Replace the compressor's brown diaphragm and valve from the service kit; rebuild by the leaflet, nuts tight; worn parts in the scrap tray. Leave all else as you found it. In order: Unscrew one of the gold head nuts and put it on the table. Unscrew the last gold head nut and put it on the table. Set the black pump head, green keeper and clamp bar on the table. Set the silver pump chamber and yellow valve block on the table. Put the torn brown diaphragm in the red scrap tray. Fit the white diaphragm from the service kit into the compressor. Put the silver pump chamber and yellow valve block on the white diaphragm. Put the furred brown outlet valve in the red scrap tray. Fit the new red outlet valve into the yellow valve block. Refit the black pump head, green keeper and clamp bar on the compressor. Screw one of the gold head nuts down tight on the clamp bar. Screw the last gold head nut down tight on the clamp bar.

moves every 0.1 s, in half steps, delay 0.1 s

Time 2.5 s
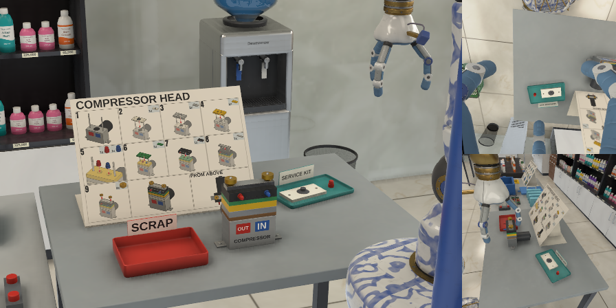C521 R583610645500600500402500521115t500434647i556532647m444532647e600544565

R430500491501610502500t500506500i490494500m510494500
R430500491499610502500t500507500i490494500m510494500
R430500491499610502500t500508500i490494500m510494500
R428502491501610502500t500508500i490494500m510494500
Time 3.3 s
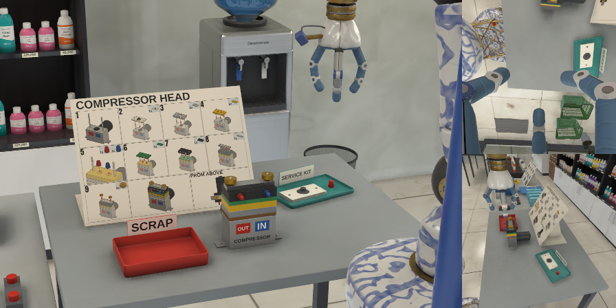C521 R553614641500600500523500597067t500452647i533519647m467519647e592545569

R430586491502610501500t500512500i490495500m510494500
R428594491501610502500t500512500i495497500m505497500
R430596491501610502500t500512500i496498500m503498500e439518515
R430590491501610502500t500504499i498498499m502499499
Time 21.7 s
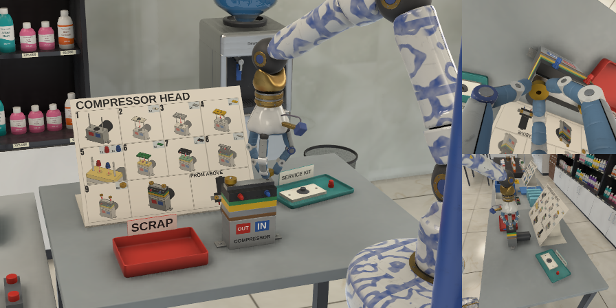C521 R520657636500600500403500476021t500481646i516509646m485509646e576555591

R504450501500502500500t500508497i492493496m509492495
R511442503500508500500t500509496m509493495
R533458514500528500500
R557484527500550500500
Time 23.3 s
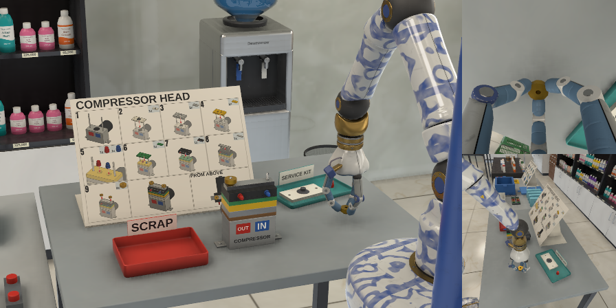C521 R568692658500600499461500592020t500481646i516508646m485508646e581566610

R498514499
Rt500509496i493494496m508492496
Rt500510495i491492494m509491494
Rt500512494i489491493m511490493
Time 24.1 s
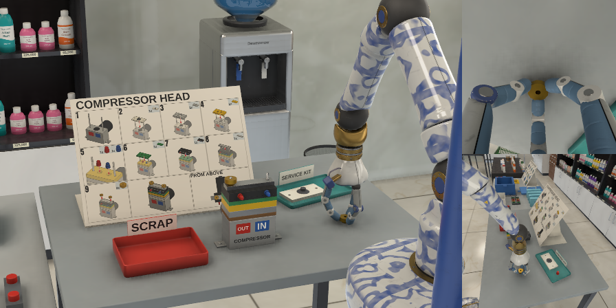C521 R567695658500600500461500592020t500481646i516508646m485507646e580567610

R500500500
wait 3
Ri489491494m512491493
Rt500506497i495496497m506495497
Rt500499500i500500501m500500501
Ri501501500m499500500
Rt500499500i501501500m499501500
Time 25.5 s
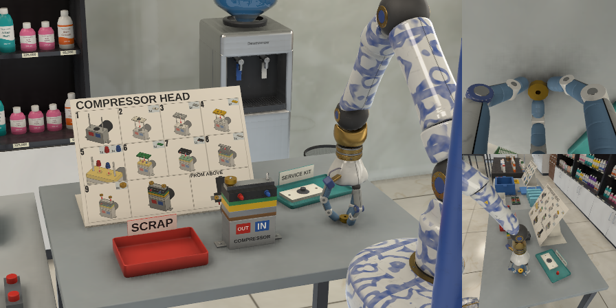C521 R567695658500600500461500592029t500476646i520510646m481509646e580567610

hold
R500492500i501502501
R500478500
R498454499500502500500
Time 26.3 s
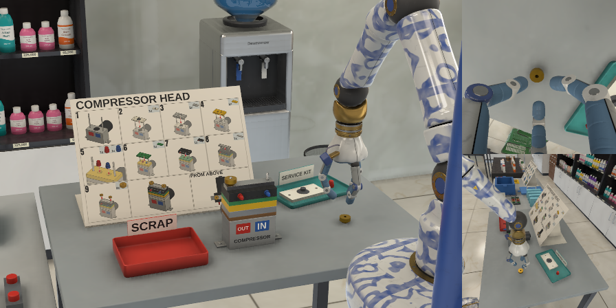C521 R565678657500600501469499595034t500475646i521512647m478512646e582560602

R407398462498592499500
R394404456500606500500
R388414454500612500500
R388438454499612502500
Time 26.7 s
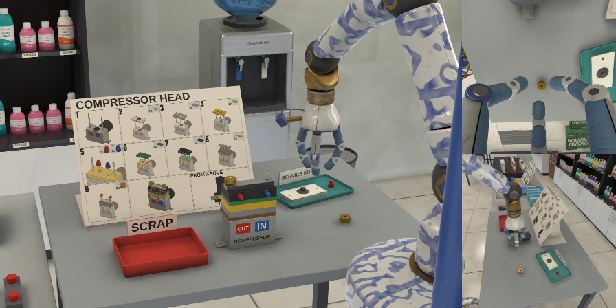C521 R546658649500600501535499594034t500475646i521512647m478512646e578553587

R388466454499612502500
R388486454499612502500
R389496452499610502500
R393500453500608500500
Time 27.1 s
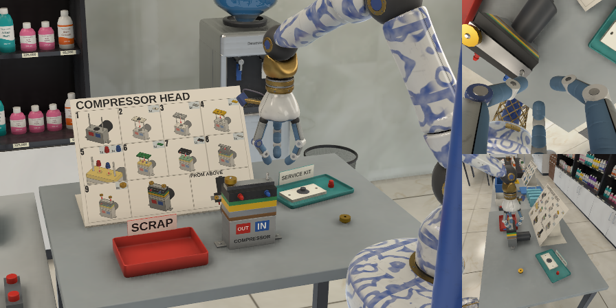C521 R523651639500600500592500540034t500475646i521512647m478512646e569554580

R394500456502606501500
R413500463501588502500
R437500473501564502500
R465500483499538502500
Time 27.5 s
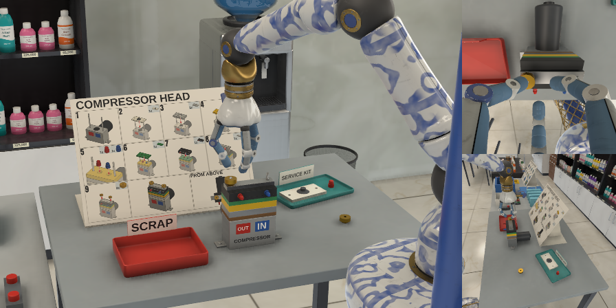C521 R503651631500600500596500473034t500475646i521512647m478512646e557559576

R485500493499518502500
R496512499
R500530500
R500540500
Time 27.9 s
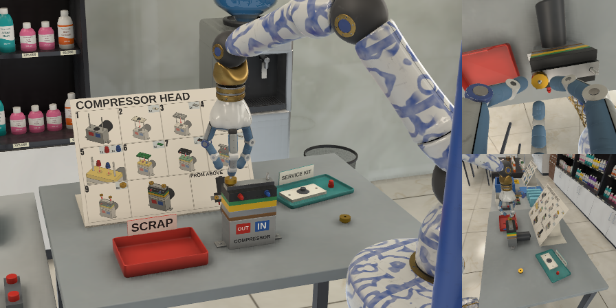C521 R500653629500600500592500461034t500475646i521512647m478512646e554561575

R502534501
R502520501
hold
hold
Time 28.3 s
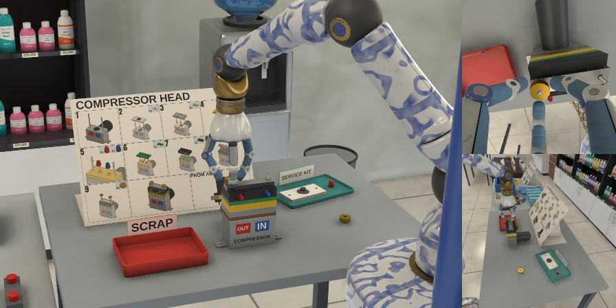C521 R500659629500600500592500461034t500475646i521512647m478512646e552563576

hold
Rt500503500i497498500m503499500
R502500501t500505500i495497500m504498500
Rm504498500
R502498501500498500500t500505500i495497500m504498500
R500498500t500504500m504498500
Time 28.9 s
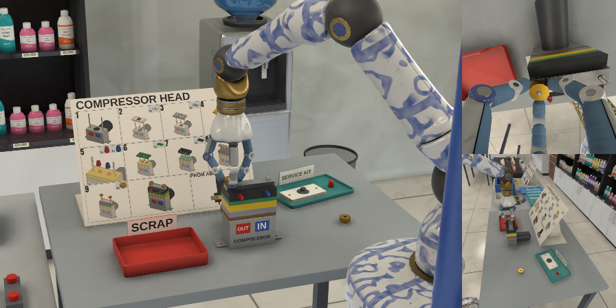C521 R500659629500600500592500461026t500479646i518510647m481511647e552562576

R500500500500490500500t500503499i496498498m503498499
R500500500500454500500t500506497i491495495m507496496
R502500501500414500500t500508496i488492493m510494494
R500498500500396500500t500509496i488491493m511495494
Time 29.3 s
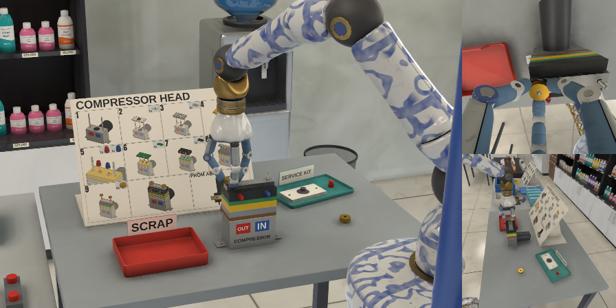C521 R500659629500600500599500483022t500481646i516511647m483508646e553562578

R500498500501392498500t500509496i488490493m513495494
R500498500501392498500t500510495i486489492m514495493
R502498501500392500500t500511495i486489491m515495493
R501498502498392499500
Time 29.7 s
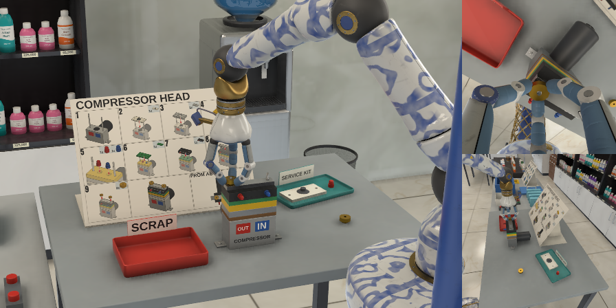C521 R500659629500600500587500549020t500482646i515510646m484508646e555561580

R501496502498392499500i485488491
R499498502500392500500
R499498502500392500500
R499496502501392498500
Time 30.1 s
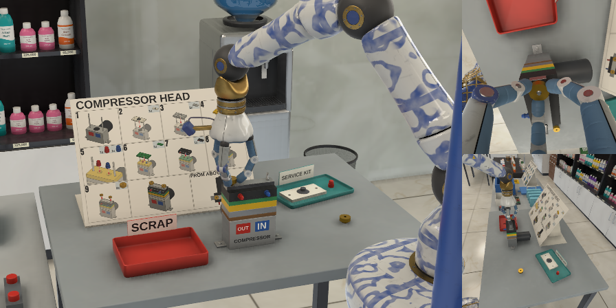C521 R500659629500600500527500596020t500482646i515510646m484508646e559561584

R499498502501392498500
R499498502500392500500i486489491m515496493
R499498502498392499500
R499498502499392498500
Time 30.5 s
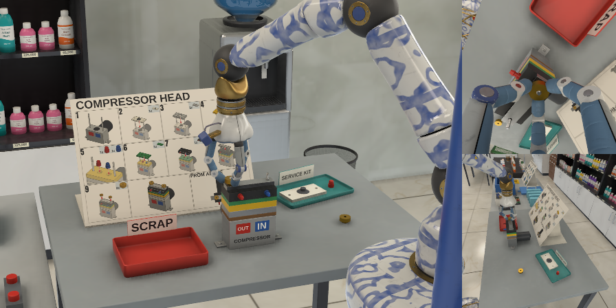C521 R500659629500600500451500587020t500482646i516509646m484508645e561561588

R499498502501400498500
R500498500500436500500
R500498500500474500500
Rt500509495i487491492m511497495
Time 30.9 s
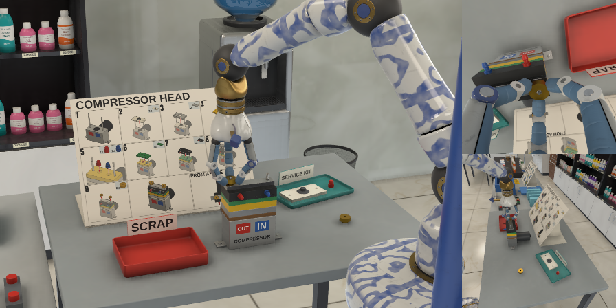C521 R500659630500600500407500537020t500482646i517509646m485509645e563561591

Rt500508496i489492494m508499496
Rt500506498i491494496m506499498
R496498501t500502499i497498499m502500499
R491498503t500499500i500501500m500499500
R484500506i501501500m499500500
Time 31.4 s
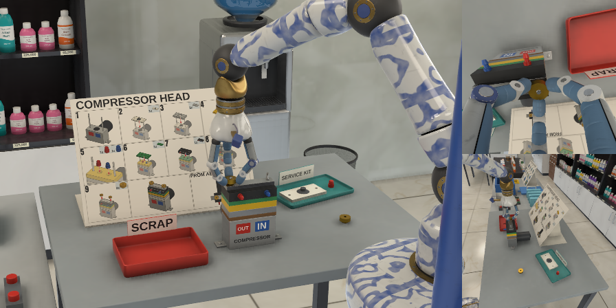C521 R500659630500600500407500537022t500479647i517508646m485509646e563561591

R481500507t500500499i502502500m498501500
R479500506t500502499i503502500m497502500
R478500510t500501498i505503500m494504500
R476502524t500498498i509506500m489506501
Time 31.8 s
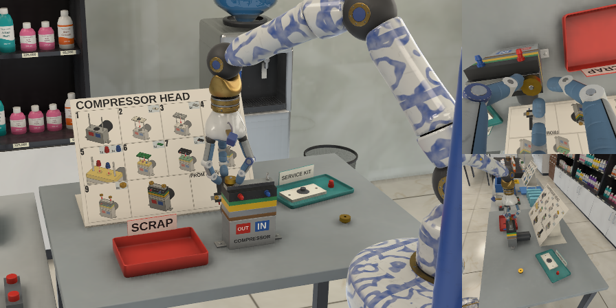C521 R497658631501600500407501537033t500468649i519510646m483510646e561563592

R472502538t500495497i513508500m485509501
R468502536t500496496i513509500m485508501
R465502525m490506500
R467500505
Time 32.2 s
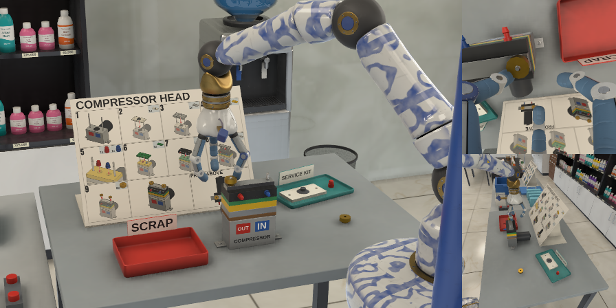C521 R492659637501600500407501536062t500456646i532518646m468518647e557568596

R471500491
R483500474t500501500
R493500460t500501500
R509500457t500498501
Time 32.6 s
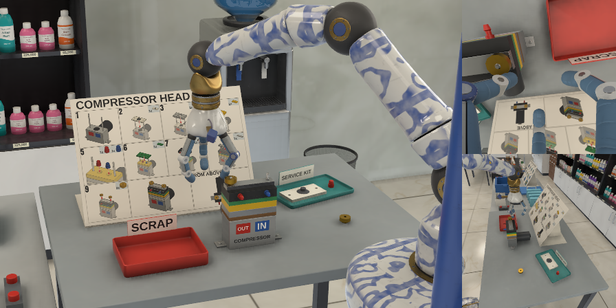C521 R487659635500600500407500536063t500462644i535521646m465520646e554571597

R522502463t500494502
R530502476t500490503
R536500490t500487504
R534500512t500486503
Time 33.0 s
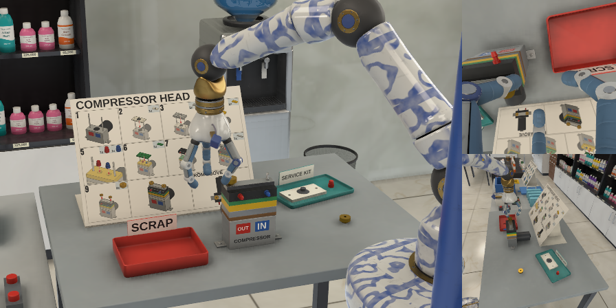C521 R490659628500600501407500537062t500465645i535521646m465520646e557566592

R523500528t500491502
R508500536t500496501
R493500538t500503500
R482500532t500506499
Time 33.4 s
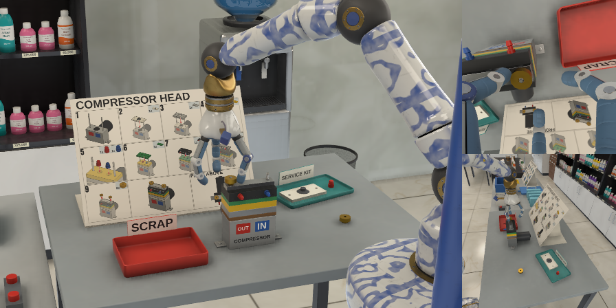C521 R494659634500600500407500537070t500452648i535521646m465520646e559565594

R474500524t500507499
R469500505t500507499
R472500489t500507499
R483500474
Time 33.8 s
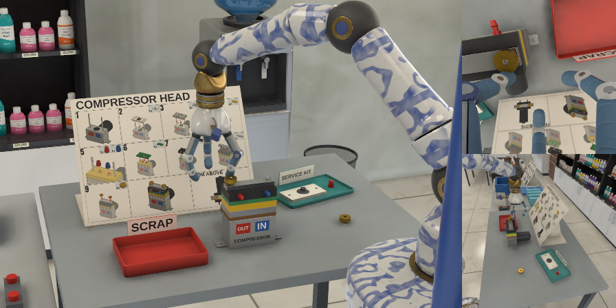C521 R489659638500600500407500537065t500459646i535521646m465520646e555570597

R494500465
R508500461t500498500
R522500463t500495501
R531500474t500491502
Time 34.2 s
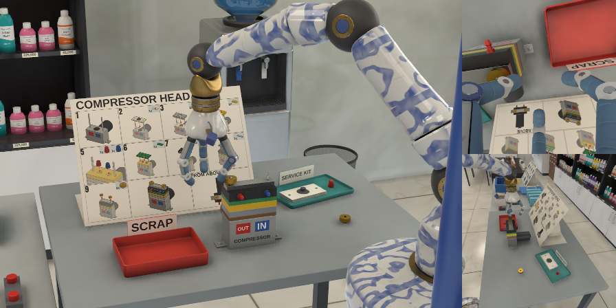C521 R488659630500600500407500537059t500469644i535521646m465520646e556567593

R536500490t500488503
R534500512t500487503
R523500528t500490502
R507500538
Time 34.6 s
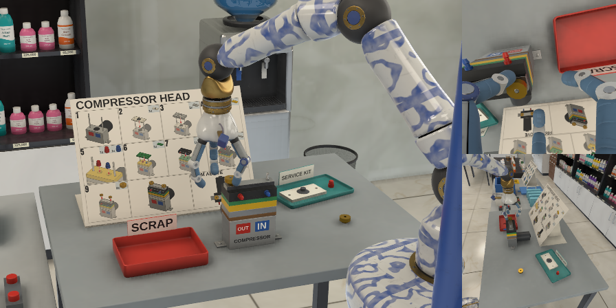C521 R494658630500600500407500537068t500456647i535521646m465520646e559565592

R494500540t500499500
R481500534t500503499
R472500523t500505499
R469500505t500507499
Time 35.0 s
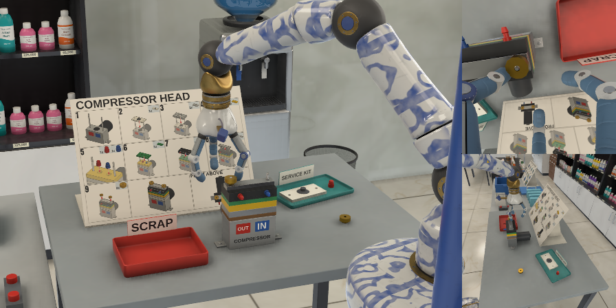C521 R492658638500600500407500537070t500453647i535521646m465520646e557568596

R474500490t500506499
R483500474t500505499
R491500460
R507498456
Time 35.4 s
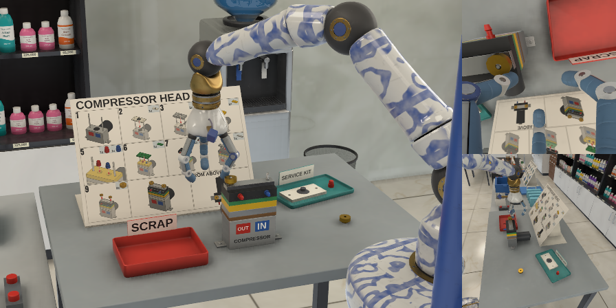C521 R487659636500600500407500536063t500463646i535521646m465520646e554571596

R522500461t500495501
R532500476t500492502
R536500490t500488503
R534500512t500487503
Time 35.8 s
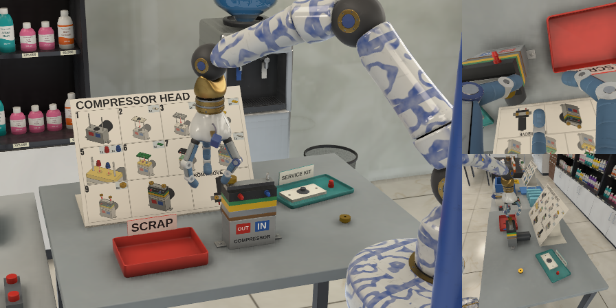C521 R490658628500600500407500537060t500467645i535521646m465520646e557566592

R525500528t500489502
R507500538t500494500
R494500540t500498500
R482500532t500503499
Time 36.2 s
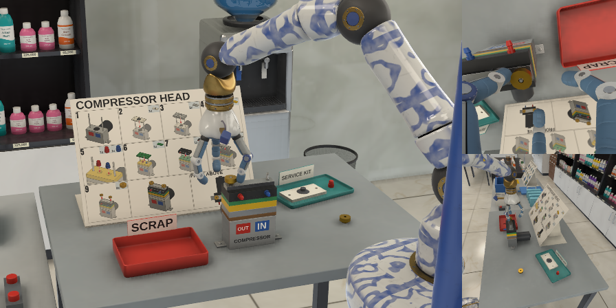C521 R494658634500600500407500537070t500452647i535521646m465520646e559565594

R474500524t500506499
R471500506t500507499
R472500489t500506500
R483500474t500505500
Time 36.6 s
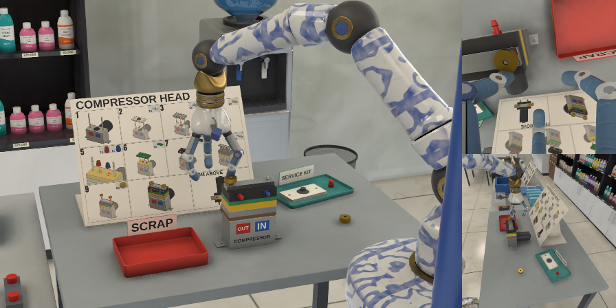C521 R488658638500600500407500537066t500459646i535521646m465520646e554571597

R493500460
R507498456
R520500460t500495501
R532500476t500491502
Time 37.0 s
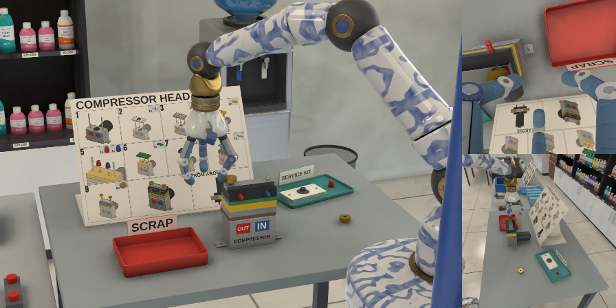C521 R487658631500600501407500536060t500467645i535521646m465520646e555569594

R536500492t500488502
R534500512t500487502
R525500528t500490501
R509500538
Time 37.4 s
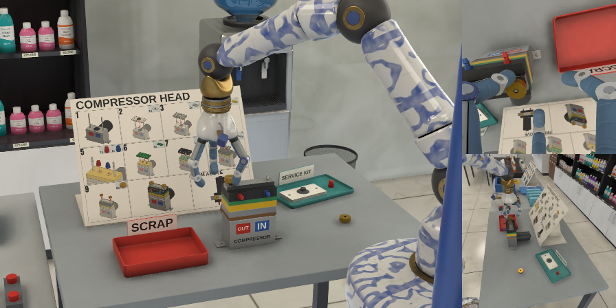C521 R493658630500600500407500537068t500455647i535521646m465520646e559565592

R495500538
R482500532t500502500
R472500523t500504500
R469500507t500506499
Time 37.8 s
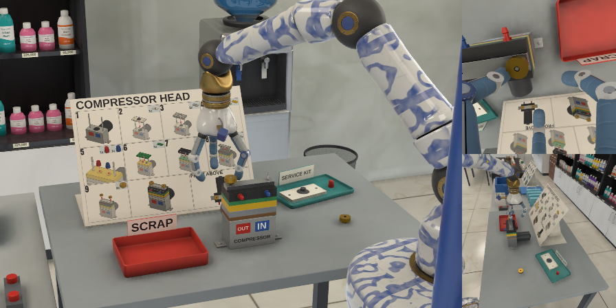C521 R492658637500600500407500537070t500452647i535521646m465520646e557568596

R472500489t500505499
R483500472t500505499
R493498460t500503500
R507498456
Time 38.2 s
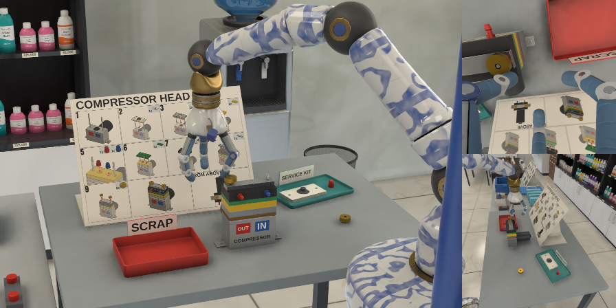C521 R487658634500600501407500536062t500464645i535521646m465520646e554570595

R522500461t500495501
R533502474t500491502
R536500490t500488502
R534500512t500486502
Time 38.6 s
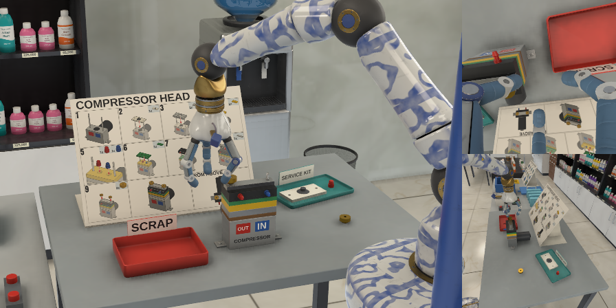C521 R490658628500600500407500537061t500466645i535521646m465520646e557566592

R525500528t500490501
R507500538
R501500532t500501500
R521500498t500505500
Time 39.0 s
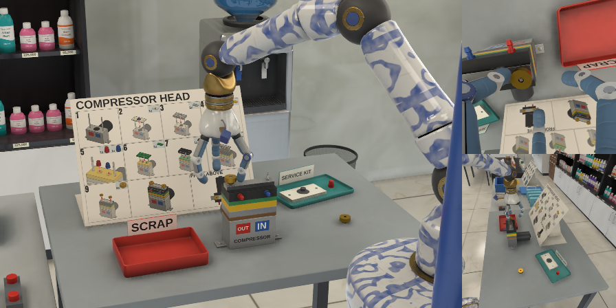C521 R494658634500600500407500537070t500452647i535521646m465520646e559565594

R544500465t500506500
R538498463t500504500
hold
hold
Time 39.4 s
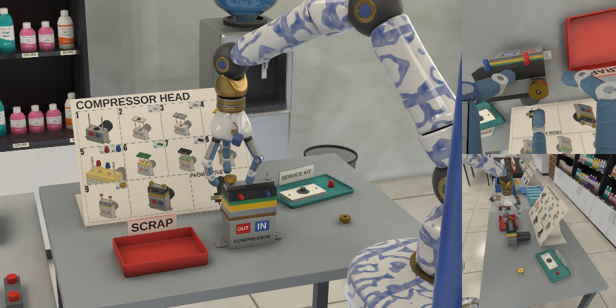C521 R500658629500600501407499537066t500458647i535521646m465520646e563561591

hold
R502498499500524500500t500504499i498498500m502499500
R502498501500550500500t500509499i493496500m507496500
R500498500499560502500t500512500i490494500m510494500
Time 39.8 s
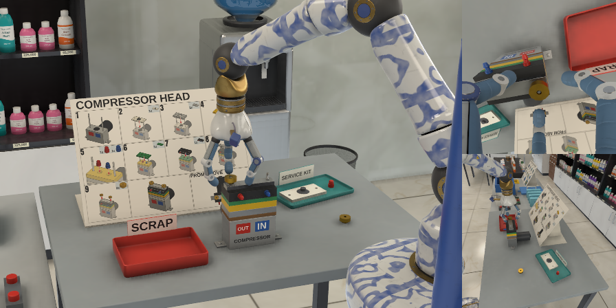C521 R500658629500600500412500547064t500460647i534520646m465520646e563561590

R500498500499560502500t500512500i490494500m510494500
R502498501500560500500t500511500i490494500m510494500
R500498500500562500500t500512500i490494500m510494500
R501500498500560500500t500511500i490494500m510494500
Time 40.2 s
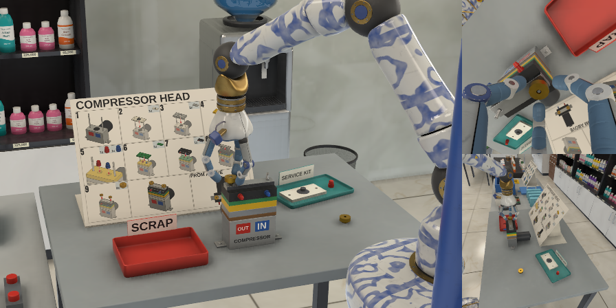C521 R500658630500600500441500580037t500475646i523513647m477513647e562561588

R501500498500560500500t500503499i496497498m504498498
R500500500500560500500t500506497i491495496m509495496
R500500500499556502500t500510494i486492491m513492492
R500498500499536502500t500512495i486493493
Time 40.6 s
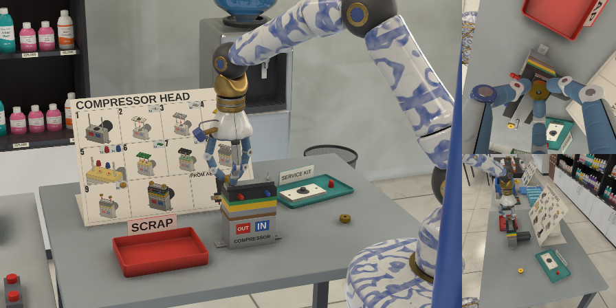C521 R500658629500600500481500598022t500481646i517509645m484510645e560561586

Rt500509496i490495495m510493495
Rt500506498i493496497m507494497
Rt500506497
R500498500502498501500m507494496
R500498500500488500500t500507497
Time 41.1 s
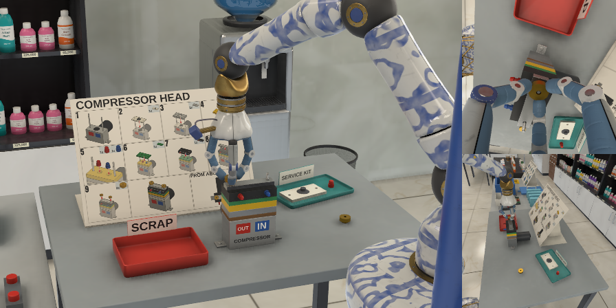C521 R500658629500600499491501600021t500481646i516509645m484509646e560561586

R500498500501450498500
R500498500501408498500
R500498500500388500500t500508497i493494496m508495496
R502498501498384499500t500509496i491493495m510494495
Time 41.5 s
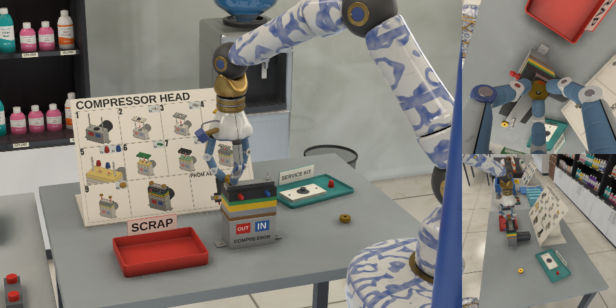C521 R500658629500600500458500591021t500481646i515510645m484508645e561561587

R502498501499382498500t500510495i490492494m512493493
R500498500501382498500t500511495i489491494m512492493
R500498500500382500500
R501498502500384500500
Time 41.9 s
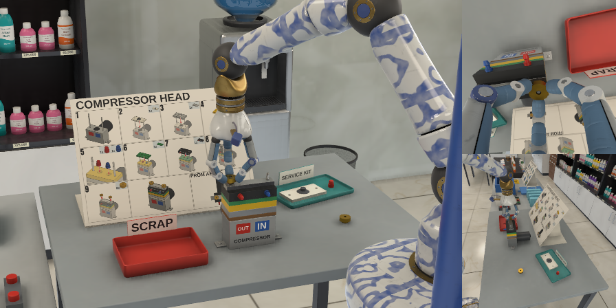C521 R500658629500600500402500518020t500481645i515510645m484509645e564561592

R501498502501384498500
R501498502501384498500
R499498502499382498500
R499498502499382498500
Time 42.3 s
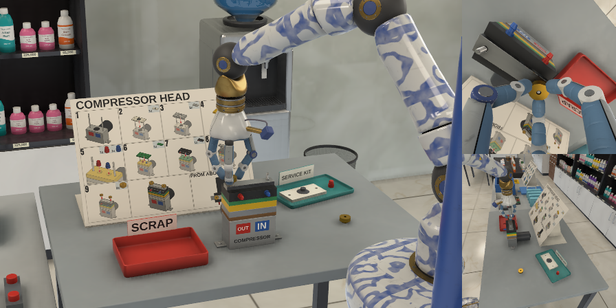C521 R500658629500600500421500439020t500482645i515510645m484509645e567562597

R501498502500382500500e519508529
R501498502500384500500
R501498502500384500500i490490493
R499500502501382498500
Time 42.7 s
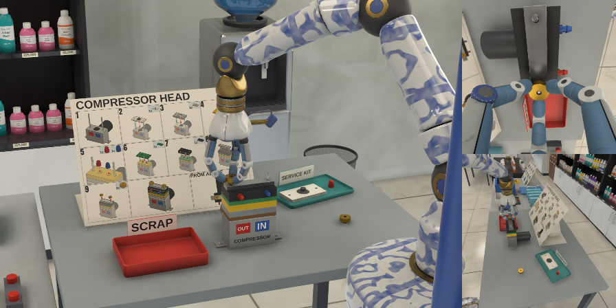C521 R500658629500600500484500401020t500482645i515510645m484509645e570564601

R501500502501384498500
R501498502500392500500
R501498502500430500500
R499496502500472500500
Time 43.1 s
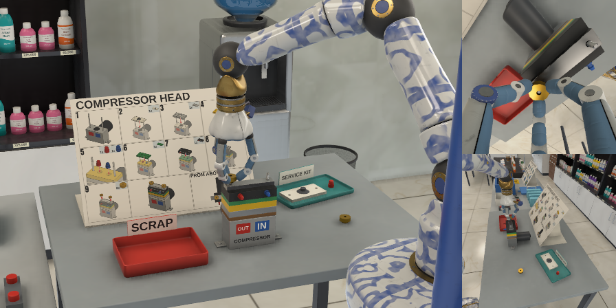C521 R500657629500600500567500426020t500482645i515509645m484509645e573566606

hold
hold
hold
R499486502
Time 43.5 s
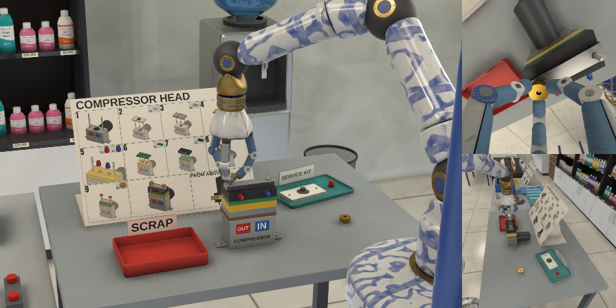C521 R500657629500600500571500430020t500482645i516509645m484509645e573566607

R501472502
R502466501
R502472501500506500500i490490494m510491494
R509484505500516500500t500507497i495494498m505494497
